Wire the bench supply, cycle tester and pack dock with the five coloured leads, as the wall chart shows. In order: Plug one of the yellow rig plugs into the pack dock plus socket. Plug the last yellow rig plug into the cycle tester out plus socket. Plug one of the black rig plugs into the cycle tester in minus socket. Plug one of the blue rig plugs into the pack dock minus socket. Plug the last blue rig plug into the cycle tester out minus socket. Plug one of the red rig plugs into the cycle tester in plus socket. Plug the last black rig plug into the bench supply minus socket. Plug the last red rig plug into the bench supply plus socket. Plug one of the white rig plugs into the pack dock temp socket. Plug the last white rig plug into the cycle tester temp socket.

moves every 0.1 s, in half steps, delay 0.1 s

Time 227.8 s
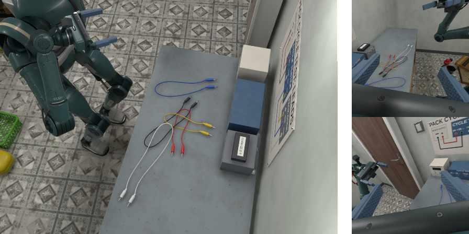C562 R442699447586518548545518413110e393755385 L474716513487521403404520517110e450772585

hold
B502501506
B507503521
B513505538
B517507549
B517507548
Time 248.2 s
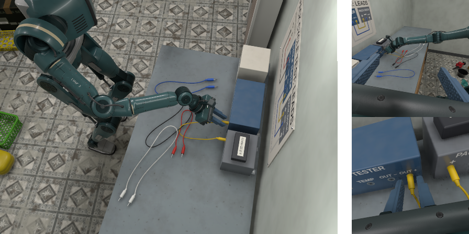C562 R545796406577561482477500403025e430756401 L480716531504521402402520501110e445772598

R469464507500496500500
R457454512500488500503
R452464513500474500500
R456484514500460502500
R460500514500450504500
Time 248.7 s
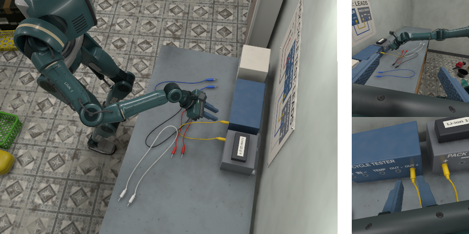C562 R534786409579561496495500400028e419754389 L480716531503521402402520501110e445772598

R464508514500446502500
R464512514502446502500
R465512512502446502500
R463512512500446500500
R463512512500444500500
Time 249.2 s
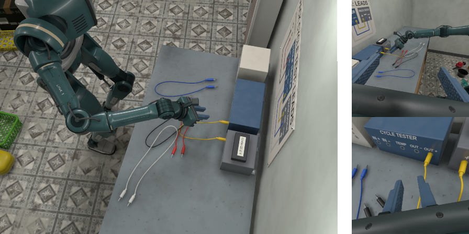C562 R525789412572563530538500408028e412750382 L480716531504521402402520501110e445772598

R461512512500444502500
R461512512500446502500
R459512512500446500500
R461510510500448500500
R471508507500460500500
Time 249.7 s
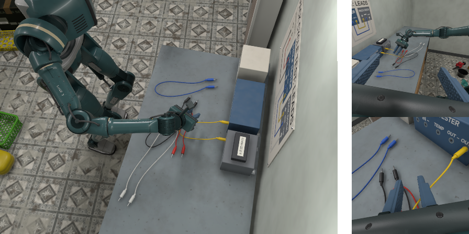C562 R513792415545563563581500442028e414752384 L480716531504521402402520501110e445772598

R481504506500474500500
R490504503500488502500
hold
hold
hold
R503504506
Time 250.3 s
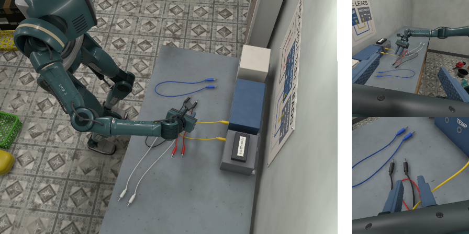C562 R510793415537563568588501452028e416752386 L480716531504521402402520501110e445772598

R506510517
R511520533500504500500
R515526548498506498500
R516530556
R518532556500504500500
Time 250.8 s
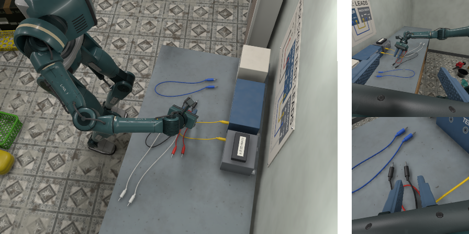C562 R513797422539564567586500450028e417754387 L480716531504521402402520501110e445772598

R514532542500504500500
R507530525
R505526513500502500500
R505520507
R502510502
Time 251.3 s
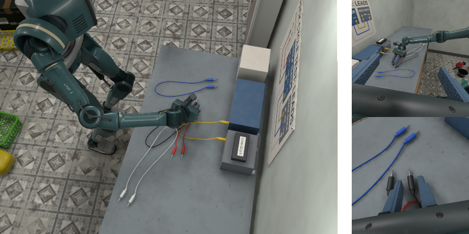C562 R516805432540564566585500448028e419759392 L480716531504521402402520501110e445772598

hold
hold
R500508502498500500472
hold
hold
hold
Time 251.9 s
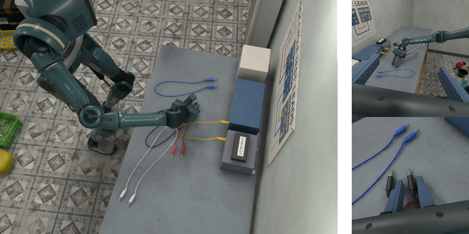C562 R515806432540564566585500448020e419759392 L480716531504521402402520501110e445772598

hold
R502508498500500500500
hold
hold
R504494502
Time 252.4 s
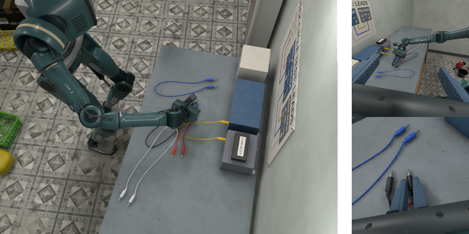C562 R516806432541563566585500448011e420759393 L480716531504521402402520501110e445772598

R506480505
R511456511500506500500
R515444514500512500500
R521456514498528500500
R525474515498544500500
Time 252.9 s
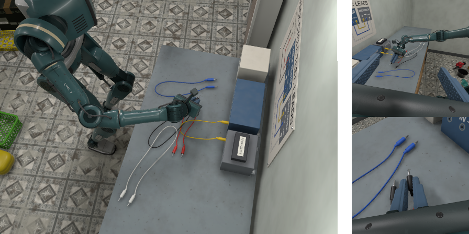C562 R518798435544564564583500444011e420756391 L480716531504521402402520501110e445772598

R527484515500552500500
R525488513502554500500
R523492510502554498500e504500502
R523494510500554498500e511512515
R523494510500554500500e517526530
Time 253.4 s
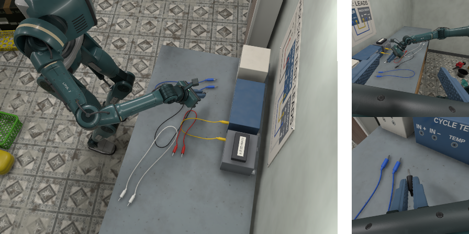C562 R525793439569564534545500411011e420754389 L480716531504521402402520501110e445772598

R521496510500556500500e524532541
R521498508500558498500
R521500508500556498500
R523502506500552498500
R528508503500546500500e544500557
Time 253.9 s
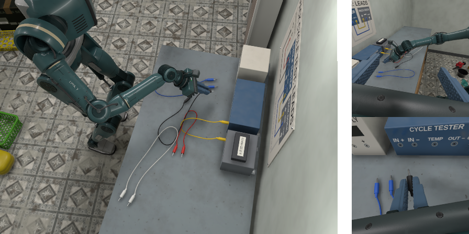C562 R531792442577564500501500400011e426760400 L480716531504521402402520501110e445772598

R538512498500530500500e546472539
R547512491500514500500e542460526
R543510488e532464519
R533508491e523470514
R519504496e513482507
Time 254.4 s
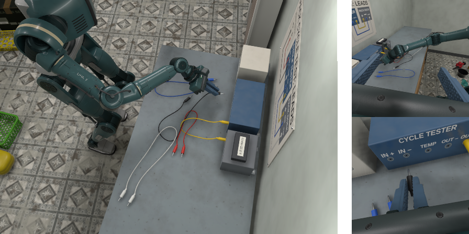C562 R541795441575564482477500403011e437755410 L480716531504521402402520501110e445772598

hold
hold
hold
hold
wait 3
R504500498
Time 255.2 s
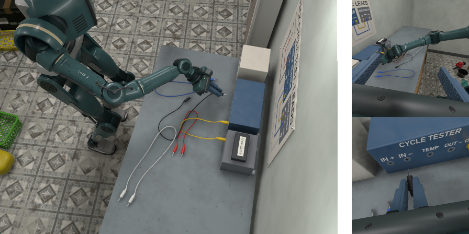C562 R543796440575564482477500403011e438753411 L480716531504521402402520501110e445772598

R508500497
R515500495
R517500496500502498500
R519500496
R517500496
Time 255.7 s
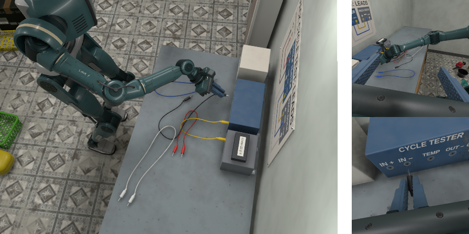C562 R547796439575563482476500403011e439752413 L480716531504521402402520501110e445772598

R517500496
R517500496
R513500495
R508500497
R506500497
